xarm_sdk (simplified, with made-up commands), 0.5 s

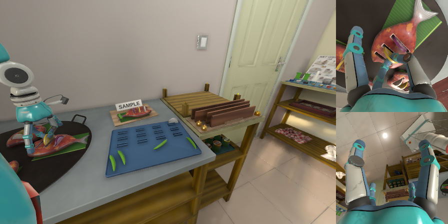R 301 -379 423, 0 0 -100, 0 100 0, 126, tips 0 -73 123, 72 0 123, 0 72 123, -72 0 123. L 142 621 55, 1 1 -100, 77 -64 0, 0, tips 0 6 122, 76 0 122, 0 -8 122, -75 0 122. Base. Head 40 27. Camera 146 59 332, 68 57 -45, 64 -77 0
right.set_servo_cartesian([300.9, -379.1, 423.3, 180.0, -0.1, -180.0])
right.set_gripper_position(850)
right.move_thumb(0.0, -72.6, 123.2)
right.move_index(72.4, 0.0, 123.3)
right.move_middle(0.0, 72.4, 123.3)
right.move_ring(-72.4, 0.0, 123.3)
left.set_servo_cartesian([142.3, 621.3, 55.3, 180.0, -0.7, 50.2])
left.set_gripper_position(1)
left.move_thumb(0.0, 6.0, 122.2)
left.move_index(76.0, 0.0, 121.8)
left.move_middle(0.0, -7.6, 122.2)
left.move_ring(-75.2, 0.0, 121.5)
base.move(0.0, 0.0, 0.0)
head.move(40.0, 27.0)

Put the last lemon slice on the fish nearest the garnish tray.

right.set_servo_cartesian([301.1, -379.2, 423.3, 180.0, -0.1, -180.0])
right.move_index(72.3, 0.0, 123.3)
left.set_servo_cartesian([142.5, 621.5, 42.6, 180.0, -0.7, 50.3])
left.set_gripper_position(0)
left.move_thumb(0.0, -0.8, 118.0)
left.move_index(76.1, 0.0, 121.8)
left.move_middle(0.0, 3.3, 116.0)
left.move_ring(-75.3, 0.0, 121.4)
base.move(0.0, 0.1, 0.0)
